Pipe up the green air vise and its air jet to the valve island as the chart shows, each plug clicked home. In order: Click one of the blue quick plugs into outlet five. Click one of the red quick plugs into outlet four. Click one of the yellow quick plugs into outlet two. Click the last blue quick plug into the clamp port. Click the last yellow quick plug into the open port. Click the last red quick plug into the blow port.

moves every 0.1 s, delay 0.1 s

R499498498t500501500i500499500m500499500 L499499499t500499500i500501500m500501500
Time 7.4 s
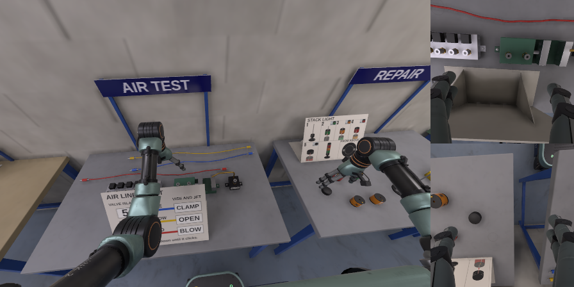C547 R635657338500600500401500490126t500425646i512574647m488574647e624595259 L444650350500600500599500510126t500575645i512426647m488426647e449617274

R499496498500503500500t500509500i500491500m500491500 L496502503502501499500t500491500i500509500m500509500
R498492497500506499500t500512500i500488500m500488500 L491505509505502498500t500488500i500512500m500512500
R496488497500510499500t500511500i500489500m500489500 L483508515509504497500t500489500i500511500m500511500
R495484497500514499500t500508499i500490499m500490499 L478507517511506496500t500492500i500511500m500511500
R494482498500517499500t500506500i500489500m500489500 L475501509509509497500t500493500i500511500m500511500
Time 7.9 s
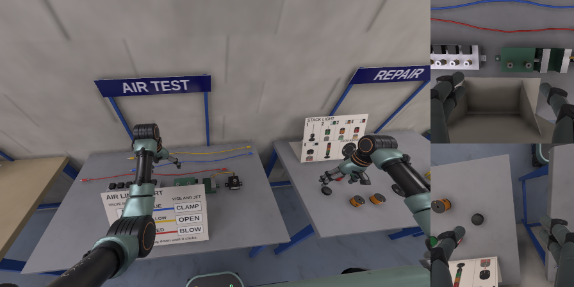C547 R634653337501600500400501504103t500439646i512559647m488559647e626593258 L438653356504599510600496505104t500562646i512440647m488440647e442618274

R493481498500519499500t500506500i500489500m500489500 L474492496506513499500t500494500i500511500m500511500
R494480497500519499500t500506500i500488500m500488500 L474489487504516499500t500494500i500511500m500511500
R497480496500520499500t500507500i500490500m500490500 L474493482503517499500t500494500i500510500m500510500
R499481495501520499500t500508500i500496500m500496500 L475498484502516499500t500493500i500504500m500504500
R500482495501519498500t500509500i500497500m500497500 L476501489503514499500t500492500i500504500m500504500
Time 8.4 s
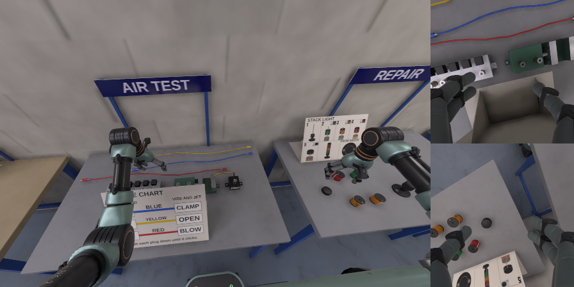C547 R633643337503600499408503538079t500449646i512544647m488544647e630587257 L426651352510598516597494477079t500552646i512455647m488455647e428621268

R503483495501519498500t500502500i500499500m500499500 L480501493503511499500i500500499m500500499
R504484495502519498500t500505500i500491499m500491499 L485500493501509500500t500495499i500508499m500508499
R505485494502519498500t500501500i500499500m500499500 L491499495500506500500t500499500i500501500m500501500
R505487494501516498500t500504500 Lt500497499
R505490495501513498500 L499499498t500498500
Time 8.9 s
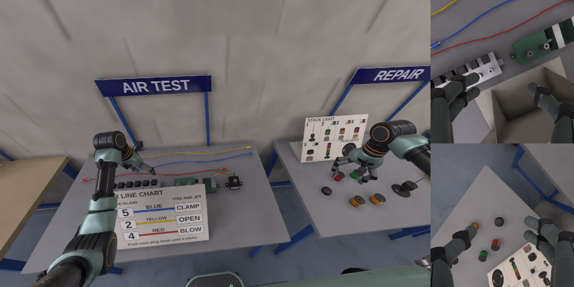C547 R635636335507600500426505567070t500454646i512541647m488541647e634576255 L419651349513598517593494464070t500545646i512459647m488459647e421621265

R504492496501509499500
R502494497501506499500
hold
hold
hold
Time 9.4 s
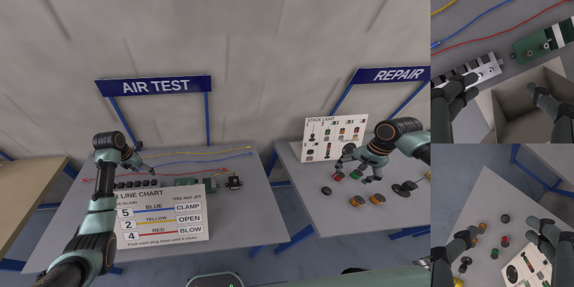C547 R637634334509600501433505574069t500456646i512542647m488542647e636572254 L419651349513598517593494464068t500543645i512458647m488458647e421621265

hold
R499499497
R498498496 L499499498
R498497495
L498499498
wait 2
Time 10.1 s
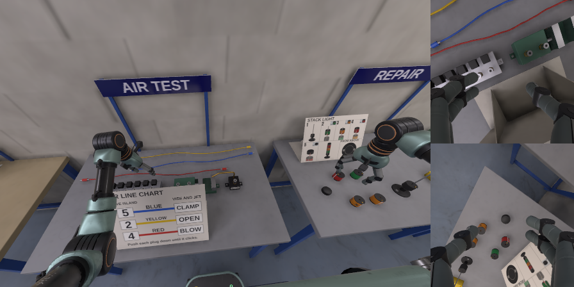C547 R636633334509600501433506574069t500456646i512542647m488542647e636569254 L419651349513598517593494464068t500543646i512458647m488458647e420621265

hold
B501503499
B503510495
B506519489
R496497498500500500500 B509529484
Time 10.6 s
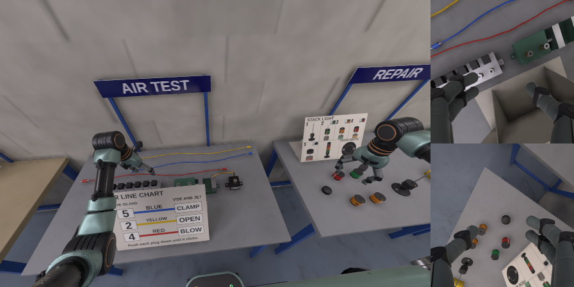C547 R636634334508600501433505574069t500456646i512542647m488542647e634569254 L418650349512598517593495464068t500543646i512458647m488458647e418621265

B512538480
B516547476
B518554472
B519558469
B521561466
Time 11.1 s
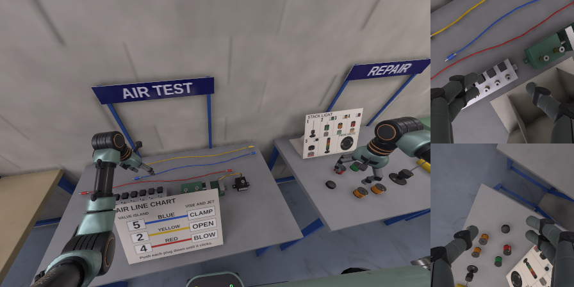C547 R636633334508600501433505574069t500456646i512542647m488542647e636569254 L419651349513598517593494464068t500543646i512458647m488458647e420621265

B523564465
B523565465
B522565465
B522565465
B520561467
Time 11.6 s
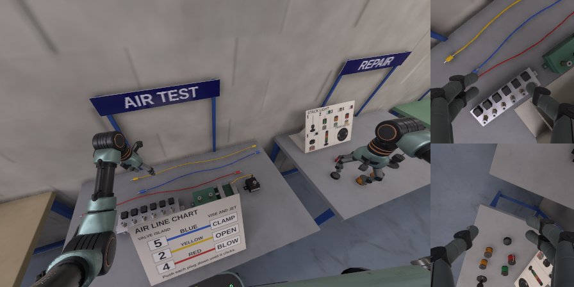C547 R637633334508600500433505574069t500456646i512542647m488542647e636569254 L419651349513598517593494464068t500543646i512458647m488458647e421621265

B519556470
B516549473
B514542477
B511533482
B508525487
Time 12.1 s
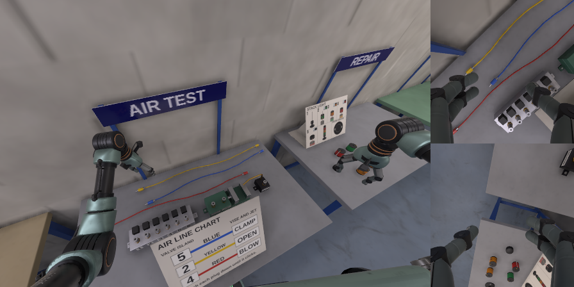C547 R637633333509600500433506574069t500456646i512542647m488542647e638569253 L420651349513598517593494464069t500543646i512458647m488458647e422621265

B504514492
hold
hold
R503500497
hold
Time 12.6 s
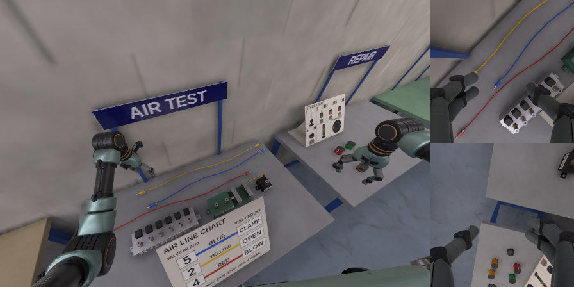C547 R636633334508600501433505574069t500456646i512542647m488542647e636569254 L419651349513598517593494464069t500543646i512458647m488458647e420621265

hold
hold
hold
hold
hold
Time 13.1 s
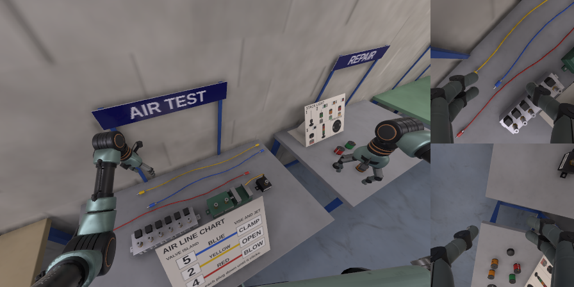C547 R637633334508600500433505574069t500456646i512542647m488542647e637569254 L419651349513598517593494464069t500543646i512458647m488458647e421621265

hold
L499509497499504501500t500498500i500502500m500502500
L498519494499508502500t500490500i500510500m500510500
L497528492498511503500t500488500i500512500m500512500
L496534490498513504500t500488500i500512500m500512500
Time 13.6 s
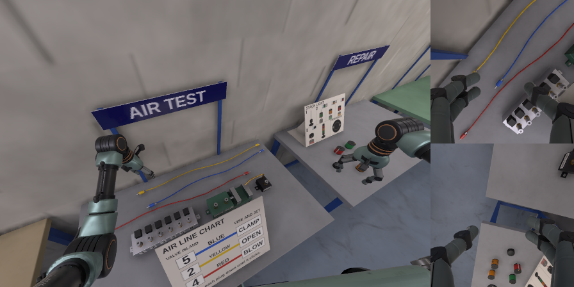C547 R636633334508600500433505574069t500456646i512542647m488542647e636569254 L419658347511598514589496455054t500536646i512465647m488465647e421622263

L497540489497516504500t500488500i500512500m500512500
L497545487497518504500t500496499i500503499m500503499
L497547486497518504500t500486496i500511497m500511497
L497545487498517505500t500498500i500502500m500502500
L497543486498518505500t500489497i500509498m500509498
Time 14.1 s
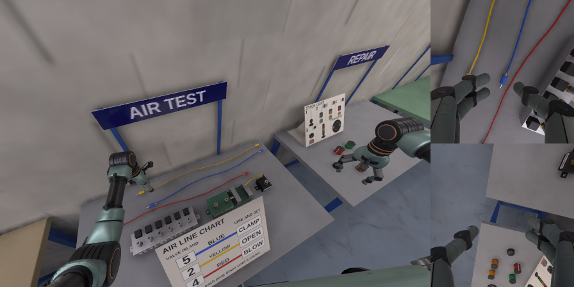C547 R636633334508600500433505574069t500456646i512542647m488542647e636569254 L417682341507600505571499430026t500521644i512478645m488478645e425625259

L497540486497518505500t500502502i500500502m500500502
L497537488498515504500t500494499i500505499m500505499
L498533491499511503500t500505502i500498501m500498501
L499529493499507502500
L500522496499504502500
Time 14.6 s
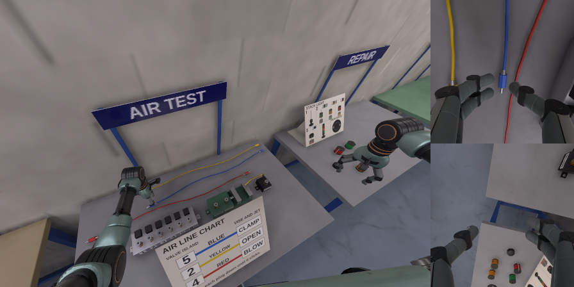C547 R636633334508600500433505574069t500456646i512542647m488542647e636569254 L416701336501600500552500415025t500521645i512479646m488479646e428626259

L499512498500502501500
hold
hold
hold
L499500499t500498499i500501500m500501500
L498502499t500489497i500507498m500507498
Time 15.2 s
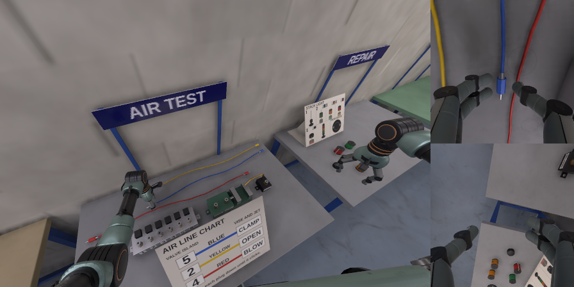C547 R636633334508600500433505574069t500456646i512542647m488542647e636569254 L416705335500600500550500414027t500523645i512479646m488479646e429626259

L498504498t500496499i500502500m500502500
L498505498t500489496i500509497m500509497
L498505498t500500501i500500501m500500501
L498504499t500505502i500498501m500498501
L499505499t500507503
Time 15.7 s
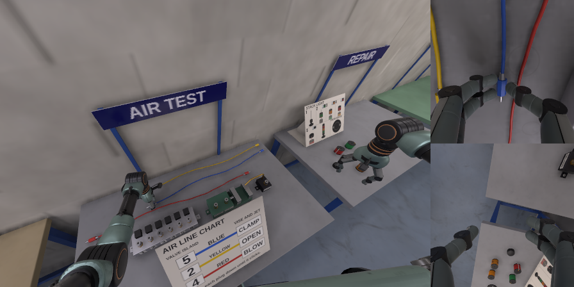C547 R636633334508600500433505574069t500456646i512542647m488542647e636569254 L416707335500600500550500414015t500516644i512483646m488483646e428626260

L499505500
L499504500
L499504500
L499503499
L499503499
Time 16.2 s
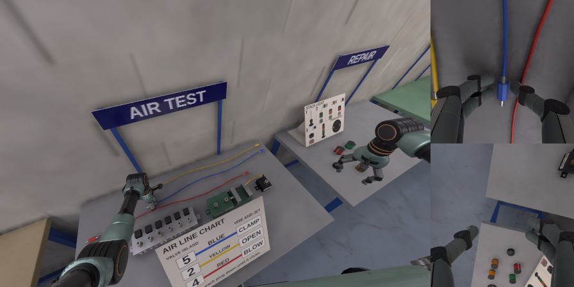C547 R636633334508600500433505574069t500456646i512542647m488542647e636569254 L415710335500600500550500414021t500520645i512481646m488481646e428625261

L499502499
L499502499
L499499499
hold
hold
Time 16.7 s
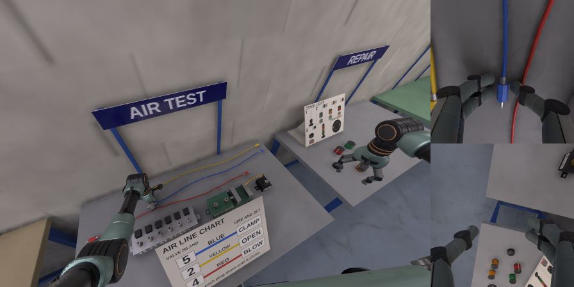C547 R636633334508600500433505574069t500456646i512542647m488542647e636569254 L415710336500600500550500414022t500520645i512481646m488481646e428625262

hold
hold
hold
Lt500495500i500504500m500504500
hold
Lt500495500
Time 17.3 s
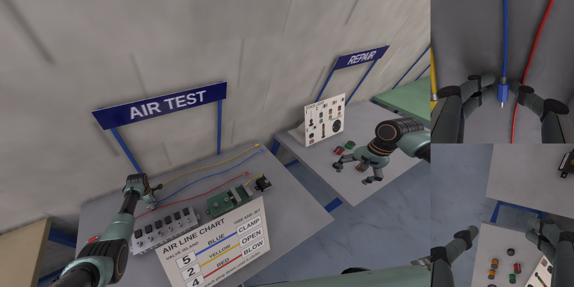C547 R636633334508600500433505574069t500456646i512542647m488542647e636569254 L415710336500600500550500414016t500517645i512484646m488484646e428625262

Lt500495500i500504500m500504500
Lt500499500i500504500m500504500
Lt500501500m500499500
Lt500499500i500499501m500501500
Lt500488496i500505498m500508498
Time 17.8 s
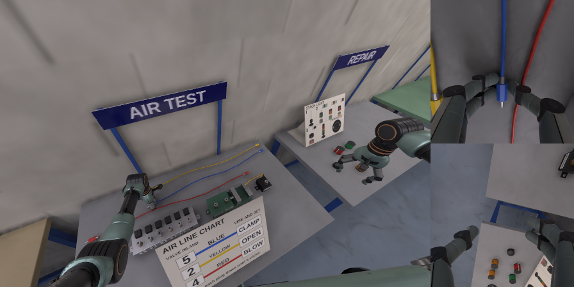C547 R636633334508600500433505574069t500456646i512542647m488542647e636569254 L415710336500600500550500414013t500516646i512487647m488484647e428625262

Lt500477489i500514493m500517493
Lt500470482i500523488m500525488
Lt500471482i500523489
hold
hold
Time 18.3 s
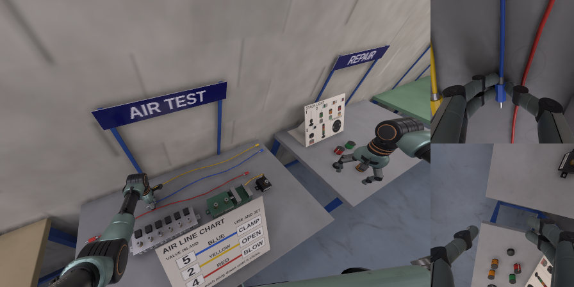C547 R636633334508600500433505574069t500456646i512542647m488542647e636569254 L415710336500600500550500414007t500511644i512487646m488485647e428625262

L500488498501500499500
L500478498502500498500
L501477498504499494500
L503483497506498490500
L505490497508498487500
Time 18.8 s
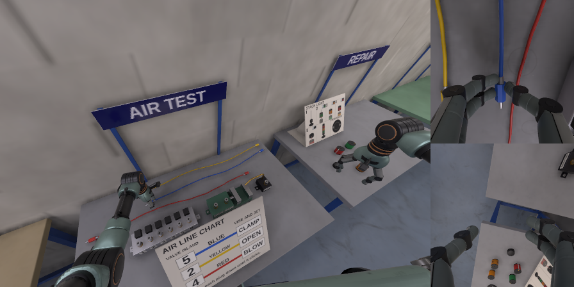C547 R636633334508600500433505574069t500456646i512542647m488542647e636569254 L416702335508600506552501414007t500511644i512487646m488485647e425627255

L506493497510498485500
L507494497511498485500
L507494497512498485500
L508493497512498485500
L509492495512497485500
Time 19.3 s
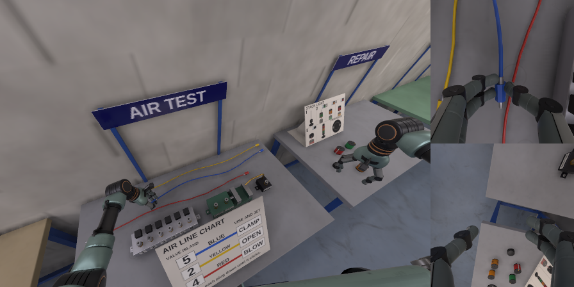C547 R637633334508600500433505574069t500456646i512542647m488542647e636569254 L421699335533591526555504417007t500511644i512487646m488485647e418629243

L510491494512497485500
L510490493513497485500
L511490493513497486500
L511491492512497486500
L510491493512497485500
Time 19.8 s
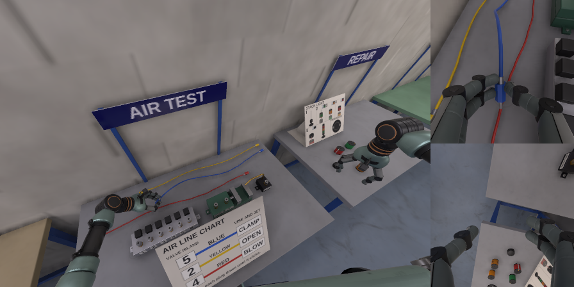C547 R637633334508600500433505574069t500456646i512542647m488542647e636569254 L428694332552572546561507421007t500511644i512487646m488485647e413629231

L508491494511496484500
L506491496511496484500
L504490497511496485500
L505490496511495485500
L507490494511495486500
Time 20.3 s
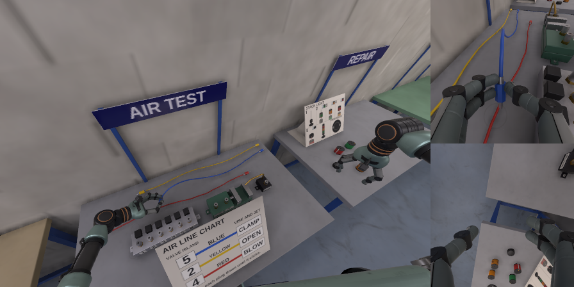C547 R637633334508600500433505574069t500456646i512542647m488542647e636569254 L432688331564544563569504427007t500511644i512487646m488485647e412628224

L513490489512494487500
L519491483513493487500
L527491475512492488500
L533490468512491489500
L536488462511489490500
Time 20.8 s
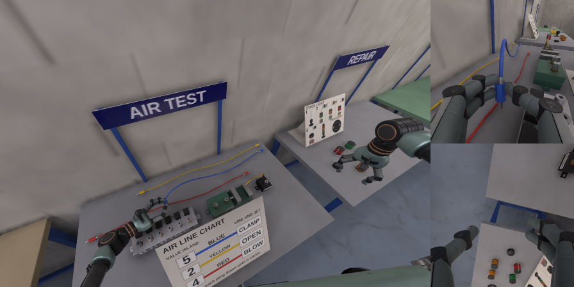C547 R637633334508600500433505574069t500456646i512542647m488542647e636569254 L443683321561516578578503438007t500511644i512487646m488485647e421630211

L535488461509488491500
L529491464507489493500
L522497469506490495500
L512507481503493497500
L505515491
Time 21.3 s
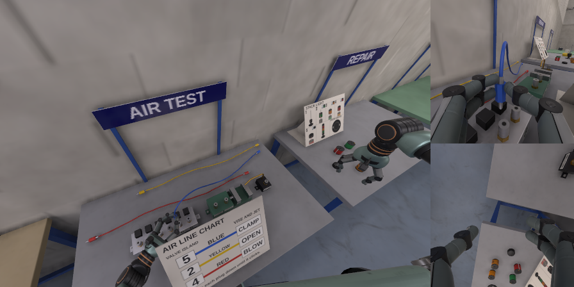C547 R636634334508600501433505574069t500456646i512542647m488542647e636570255 L457681306546500589589500454007t500511644i512487646m488485647e437627195

L500512497501499500500
L499504499501500500500
hold
hold
hold
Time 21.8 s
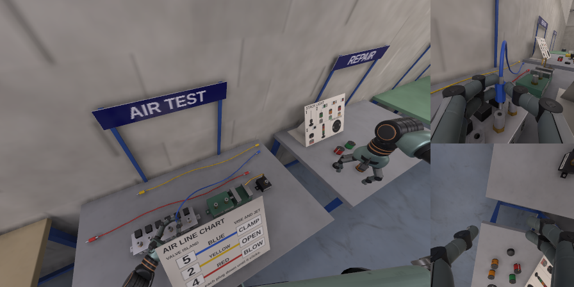C547 R636633334508600500433505574069t500456646i512542647m488542647e636570254 L457684305545500589589500455007t500511644i512487646m488485647e438628197

hold
hold
hold
L499500499
L499501500
L499503500501500501500
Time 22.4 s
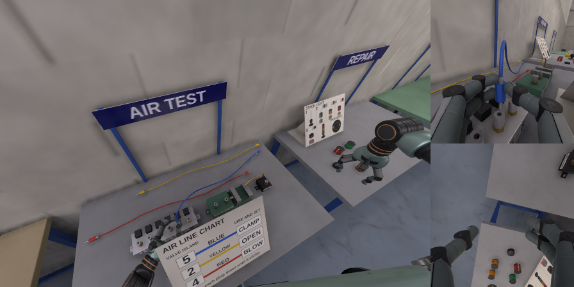C547 R636633334508600500433505574069t500456646i512542647m488542647e636570254 L457684305545500589589500455007t500511644i512487646m488485647e438628197

L500504500502500502500
L500504500502500502500
L499503500502500502500
L499503499
L499504499501500501500
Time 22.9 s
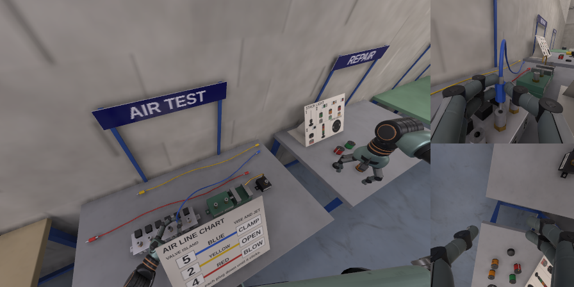C547 R636633334508600500433505574069t500456646i512542647m488542647e636570254 L457686305545499589589505455007t500511644i512487646m488485647e438629199

L499505499
L499505499
L499505498
L499505498
L498506498
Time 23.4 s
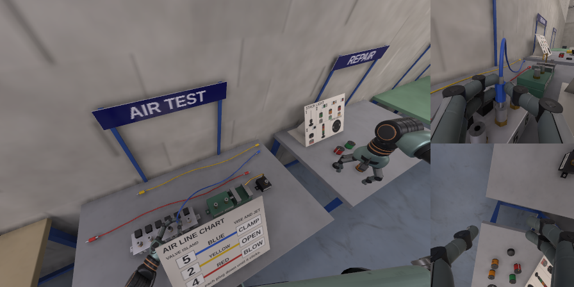C547 R636633334508600500433505574069t500456646i512542647m488542647e636570254 L457689305545498589589505455007t500511644i512487646m488485647e438630202

L498507498
L498507498499500500500
L499507498
L499508498498500501500
L499510498
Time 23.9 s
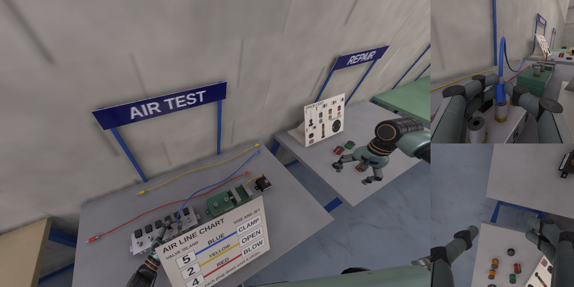C547 R636633334508600501433505574069t500456646i512542647m488542647e636570255 L457691305545498589589505455007t500511644i512487646m488485647e438630204

L498512498
L498512499497499501500
L498512499
L499514499
L499517499496500501500
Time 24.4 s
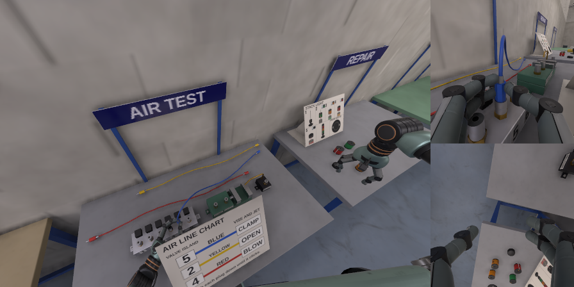C546 R636633334508600501433505574069t500456646i512542647m488542647e635570256 L457692306545498589589506455007t500510644i512487646m488485647e438631207

L498501502500500500500
hold
hold
hold
hold
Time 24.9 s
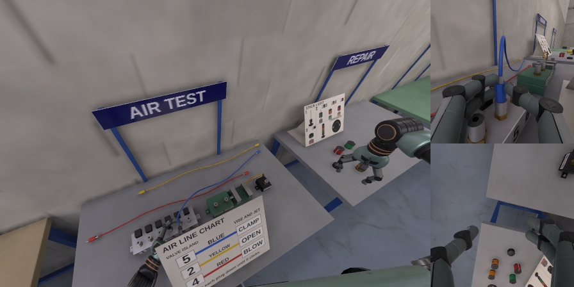C547 R636633334508600501433505574069t500456646i512542647m488542647e636570255 L457692305545497589589506455007t500510644i512487646m488485647e438631205

L499501502499500500500
hold
L499499502
L499496502
hold
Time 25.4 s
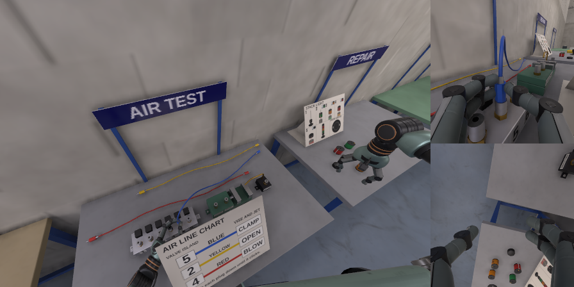C547 R636633334508600501433505574069t500456646i512542647m488542647e636570255 L457692306545498589589506455007t500510644i512487646m488485647e438630205

L499496502
hold
hold
L499498502t500475486i500521490m500523489
L499499502t500488494i500511495m500513494
Lt500505500i500497499m500499498
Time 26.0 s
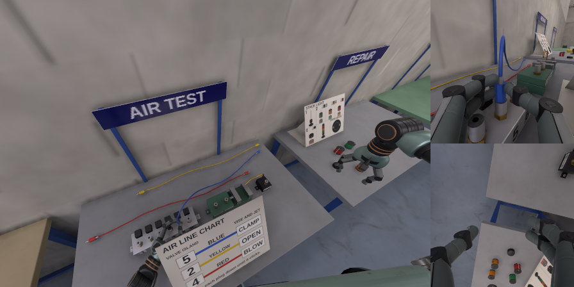C547 R636633334508600501433505574069t500456646i512542647m488542647e636570254 L457692305545498589589505455008t500511644i512487646m488485647e438630205

L498499500t500512502i500491501m500493500
L493496493t500513502i500490501m500492500
L485493485499502501500t500510502
L475488486498506503500t500503500i500497500m500497500
L467485493497509505500
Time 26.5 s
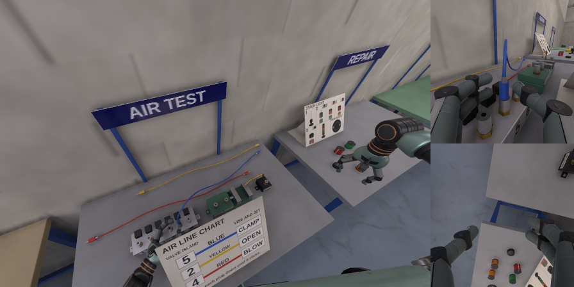C547 R636634334508600500433505574069t500456646i512542647m488542647e636570254 L451689301549501587587507451030t500524646i512477647m488477646e432628199

L463484502495511507500i500501500m500501500
L461484509493513509500
L460486512491513511500
L461488512491511511500
L462489511491509512500
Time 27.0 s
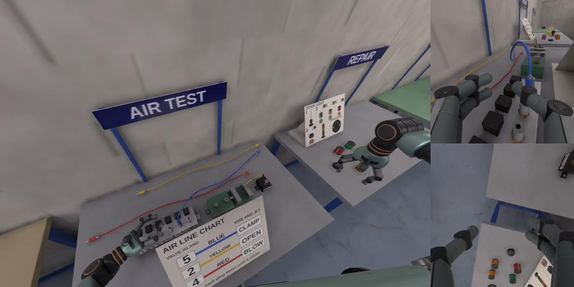C547 R637633334508600500433505574069t500456646i512542647m488542647e636570254 L432682305564521573573512433028t500523645i512478647m488478646e409622200

L463491508490508513500
L464496504490506514500
L463500502489505514500
L464505498489504514500
L464509495489503514500
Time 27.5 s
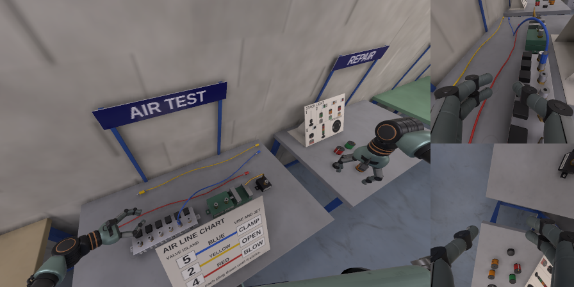C547 R637633334508600501433505574069t500456646i512542647m488542647e636570254 L413682307563550559561514422028t500523645i512478647m488478646e392613205

L462513492489502515500
L463515491488502514500
L463515491488503514500
L462515491488503514500
L462513493488503515500
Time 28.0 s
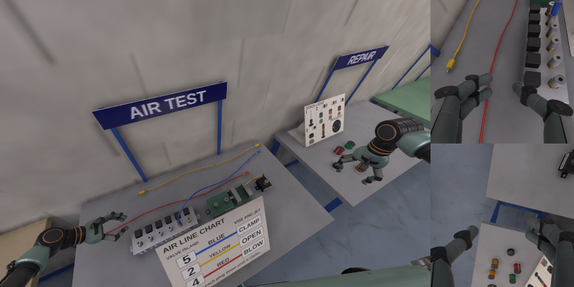C547 R637633334508600501433505574069t500456646i512542647m488542647e636570254 L393690303549576542553512416028t500523645i512478647m488478646e385609211

L463511494488503515500
L465508495489502514500
L466507495489502515500
L468506494488502515500
L470506493488502515500
